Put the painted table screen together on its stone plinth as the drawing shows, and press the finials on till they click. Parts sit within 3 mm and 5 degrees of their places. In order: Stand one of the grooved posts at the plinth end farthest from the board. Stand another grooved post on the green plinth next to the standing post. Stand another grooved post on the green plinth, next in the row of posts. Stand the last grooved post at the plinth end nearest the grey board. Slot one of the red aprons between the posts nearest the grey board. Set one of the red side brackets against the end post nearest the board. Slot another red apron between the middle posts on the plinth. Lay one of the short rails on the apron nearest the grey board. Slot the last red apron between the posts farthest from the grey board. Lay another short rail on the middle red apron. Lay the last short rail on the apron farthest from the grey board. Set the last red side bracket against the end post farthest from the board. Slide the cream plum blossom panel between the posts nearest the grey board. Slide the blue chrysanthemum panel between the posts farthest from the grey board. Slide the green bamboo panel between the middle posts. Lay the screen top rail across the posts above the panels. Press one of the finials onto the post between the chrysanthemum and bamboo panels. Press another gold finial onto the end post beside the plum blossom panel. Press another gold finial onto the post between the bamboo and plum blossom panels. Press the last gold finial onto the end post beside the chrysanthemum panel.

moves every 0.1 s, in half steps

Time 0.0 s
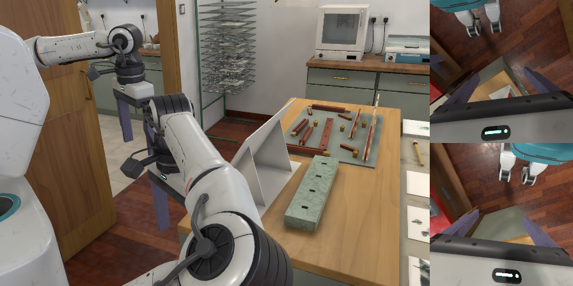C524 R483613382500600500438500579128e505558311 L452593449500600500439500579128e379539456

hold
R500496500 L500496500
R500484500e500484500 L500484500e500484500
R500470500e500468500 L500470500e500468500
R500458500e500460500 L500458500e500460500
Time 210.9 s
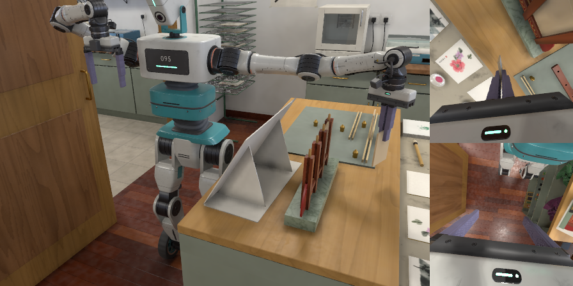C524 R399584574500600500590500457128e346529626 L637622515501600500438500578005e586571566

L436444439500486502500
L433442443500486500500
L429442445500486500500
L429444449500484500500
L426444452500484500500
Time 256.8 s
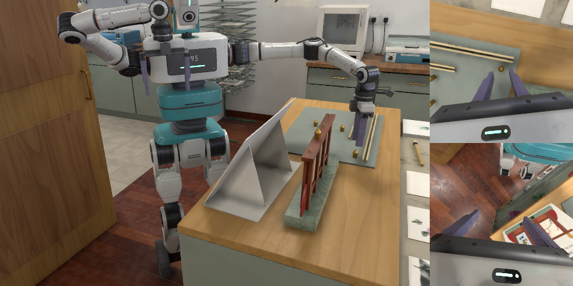C524 R459584544500600500596500528128e384529549 L636646560500600500488500401044e604566627

L500556502
L500564502
L500554500
L498532500
hold
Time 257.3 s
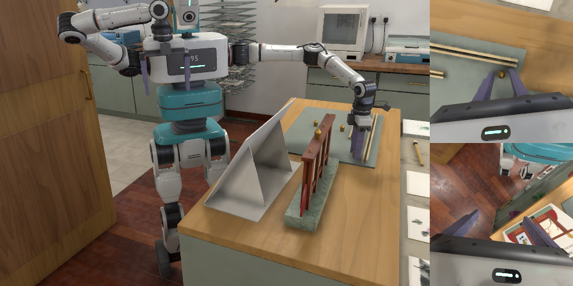C524 R459584544500600500596500528128e384529549 L635659560500600500488500401044e604571625

L500500500
L502500500500500500460
L500500498500500500460
L500500498500500500460
hold
L500500500500500500477
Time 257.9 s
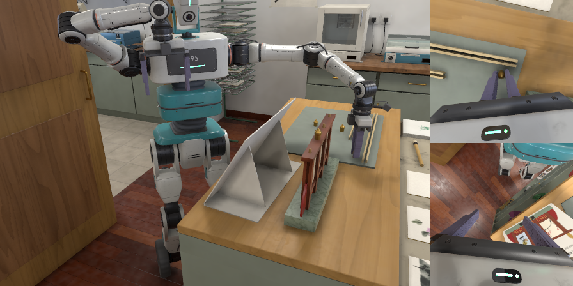C524 R459584544500600500596500528128e384529549 L636659560500600500488500401020e604571625

hold
hold
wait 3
L500464500
L500428502
L496406500
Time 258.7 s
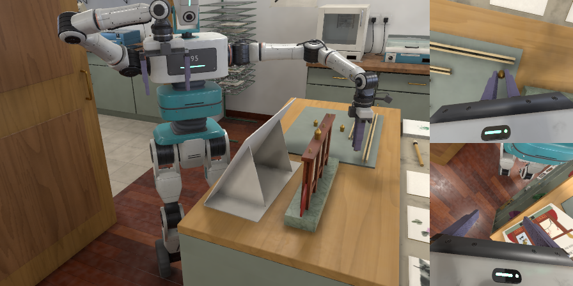C524 R459584544500600500596500528128e384529549 L635649560500600499488499401020e604569627

L496402500
L494400497500502500500e497462508
L490400495e496462502
L483400490502504500500
L475404485502506500500
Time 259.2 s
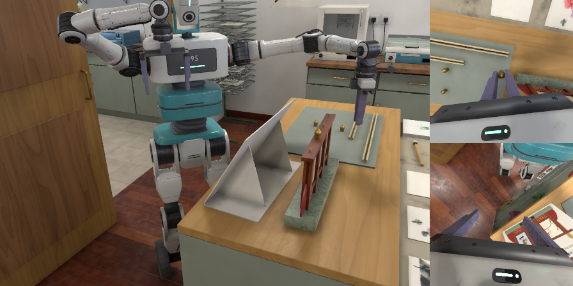C524 R459584544500600500596500529128e385529549 L632621558500600499485499401020e603560629

L464412476500508500500
L453420467500512500500
L442430462502516500500
L434438457500516500500
L426452452500518500500
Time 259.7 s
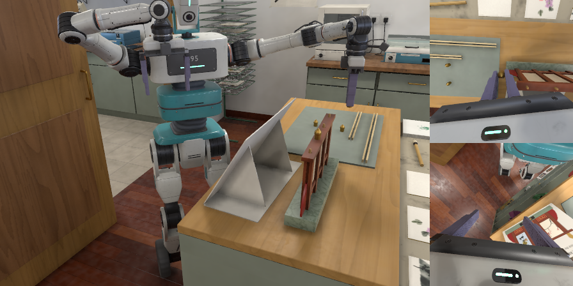C524 R459584544500600500596500528128e385529549 L619603550501600499474500403020e600552621

L423468448500520500500
L425486450500520500500
L432500455500518502500e482486464
L451506467500512502500
L468506479500508500500
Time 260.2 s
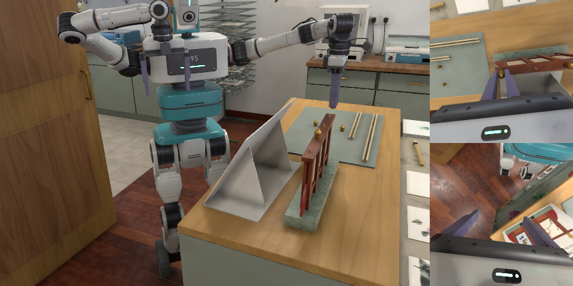C524 R459584544500600500596500528128e385529549 L600599537501600500458500409020e595547611

L483508486
L491506493498502502500
L496502498
L498500500500500500500
hold
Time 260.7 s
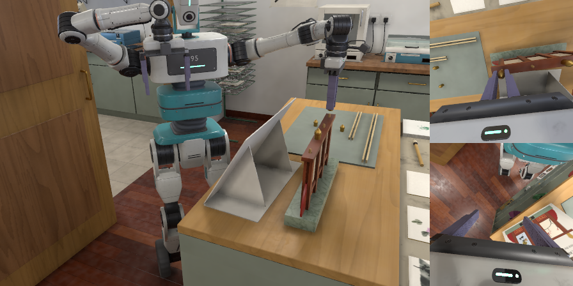C524 R459584544500600500596500528128e384529549 L598600536500600499456499410020e594548610

hold
hold
hold
L500508498
L498516498
L498518498
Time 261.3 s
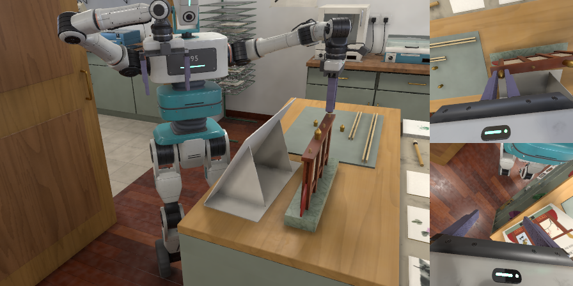C524 R459584544500600500596500528128e384529549 L597602535500600499456500410020e595548609

L500516498
L500514500
L500512500
L500506500
L500502500
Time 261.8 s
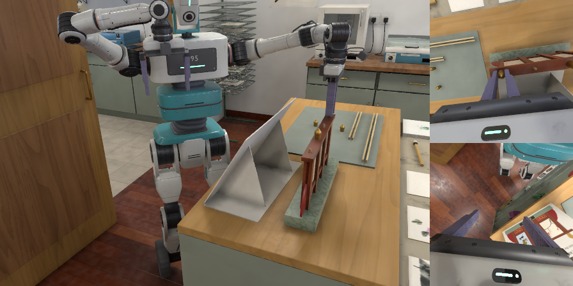C524 R459584544500600500596500528128e384529549 L597605535500600499456500410020e595550610

hold
hold
L500508500
L500516500
L500522500
L502528500
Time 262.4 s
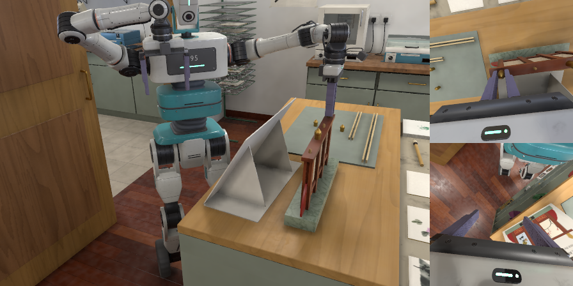C524 R458584545500600500596500529128e384529549 L597606535501600498456499410020e595550610

L502532500
L502534502
L504536502
hold
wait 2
L504516502
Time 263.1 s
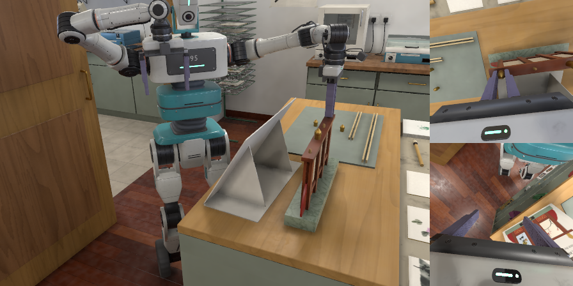C524 R458584545500600500596500528128e384529549 L597606535501600498456498410020e596551610

L504504502504500500517
L502500502
hold
hold
hold
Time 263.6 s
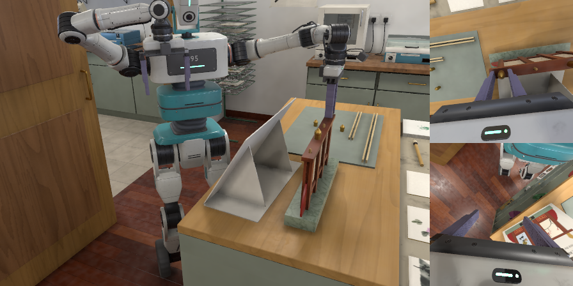C524 R459584544500600500596500528128e384529549 L597606535500600499456499410037e596551610

hold
L500494500
L500462500
L501430506500500500506
L505430533500498500500
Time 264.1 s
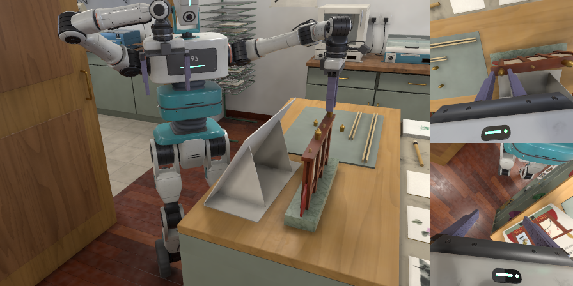C524 R459584544500600500596500528128e385529549 L598598536501600499456500410037e594548609

L512452563500494500500
L518494584500492500500
L521532591502492500500
L519550592502492502500
L519552592502492502500e525540595
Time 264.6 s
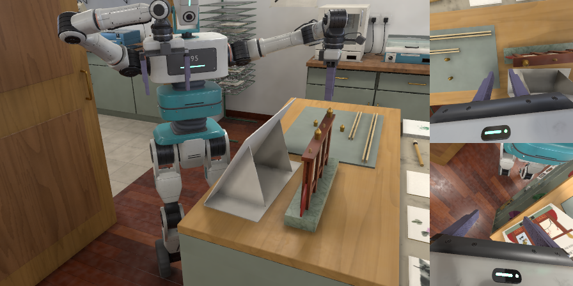C524 R459584544500600500596500529128e384529549 L602597555501600499462500408043e602553630

L519550592500492500500
L517550592502492500500
L519550592502492500500
L519550592502492502500
L519550594502492502500
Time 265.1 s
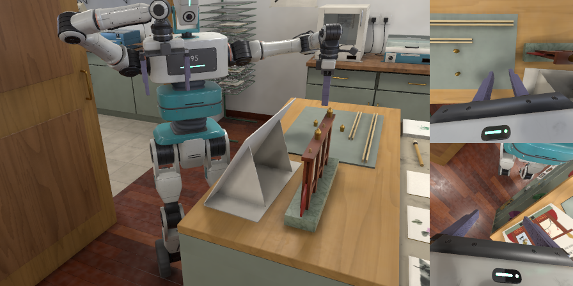C524 R459584544500600500596500528128e384529549 L607613583500600499470499405043e604567656

L519552594502492500500
L519552592502492500500
L519550590502492500500
L519550590502492500500
L519550592500492500500e449520585
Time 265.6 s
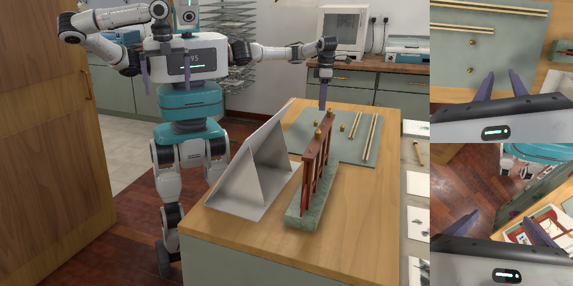C524 R459584544500600500596500528128e384529549 L612625606500600499477499403043e595582679

L519550592500492500500e445496585
L519550594502492500500e444488577
L519548592502492500500e443502565
L519546588502492500500
L515540572500494498500
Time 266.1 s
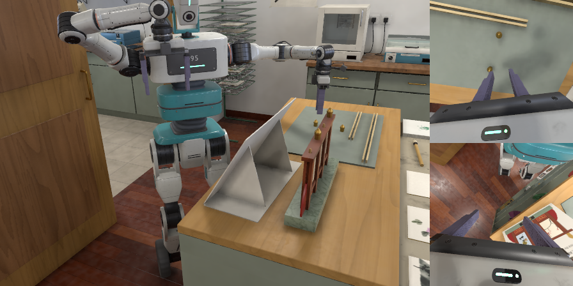C524 R459584544500600500596500529128e384529549 L618640634500600500485500401043e580582699

L511530553500494498500
L507518533
L504512519
L503506510
L501502506
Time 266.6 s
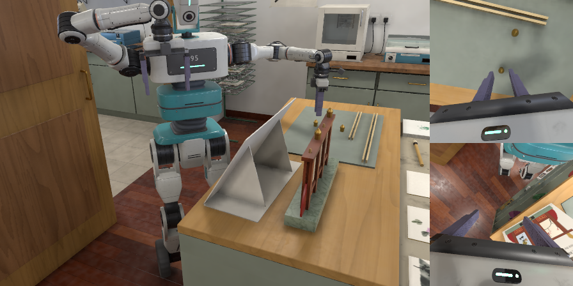C524 R459584544500600500596500528128e384529549 L619645643500600500488500401043e574583703

hold
hold
hold
L494520499e496510502
L490538501502500502500e496512502
L492542499
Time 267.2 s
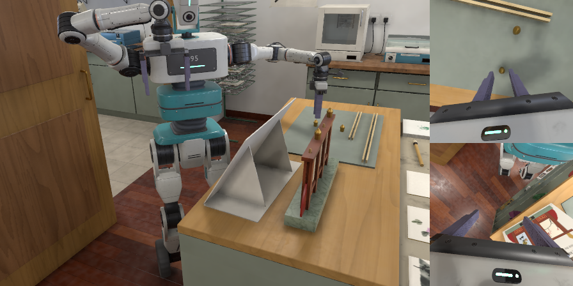C524 R458584544500600500596500528128e384529549 L618650644500600500488500401043e573584704

L498542498
L500542500
L500536500
L500520500
L500506500
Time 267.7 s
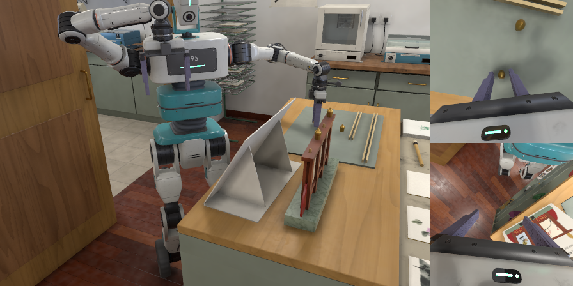C524 R459584544500600500596500528128e384529549 L618659644500600501488501401043e574584703

Le496508502
L500500500498500500460
L500500500500500500460
L500500502500500500460
L500500500500500500469
